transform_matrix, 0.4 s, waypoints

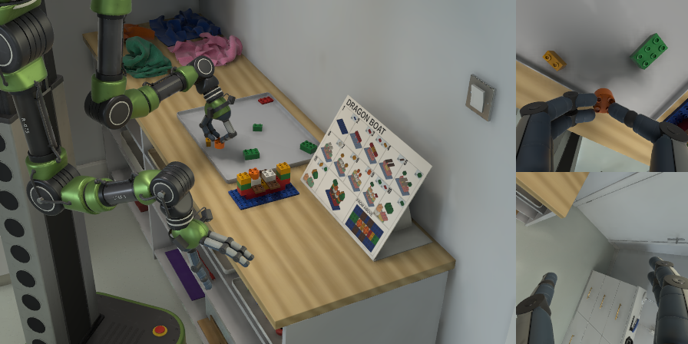R 560 -268 973, 75 -7 -66, 66 -5 75, 126, tips 0 -75 146, 12 74 147, -12 74 147. L 252 444 833, 0 0 -100, 95 -32 0, 14, tips 0 16 129, 12 -15 131, -12 -15 131. Base. Camera 1057 -1452 2106, -28 78 -56, 94 33 0
right matrix: 0.084 0.660 0.747 0.560 0.996 -0.052 -0.067 -0.268 -0.006 0.750 -0.662 0.973; gripper: 0.126; thumb: 0.000 -0.075 0.146; index: 0.012 0.074 0.147; middle: -0.012 0.074 0.147
left matrix: 0.325 0.946 -0.001 0.252 0.946 -0.325 0.000 0.444 0.000 -0.001 -1.000 0.833; gripper: 0.014; thumb: 0.000 0.016 0.129; index: 0.012 -0.015 0.131; middle: -0.012 -0.015 0.131
base: 0.000 0.000 0.000

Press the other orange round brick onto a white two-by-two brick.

right matrix: 0.084 0.660 0.747 0.560 0.996 -0.051 -0.067 -0.268 -0.006 0.750 -0.662 0.973
left matrix: 0.610 0.792 0.005 0.384 0.792 -0.610 0.001 0.371 0.003 0.003 -1.000 0.888; gripper: 0.000; thumb: 0.000 0.011 0.126; index: 0.012 -0.011 0.128; middle: -0.012 -0.011 0.129
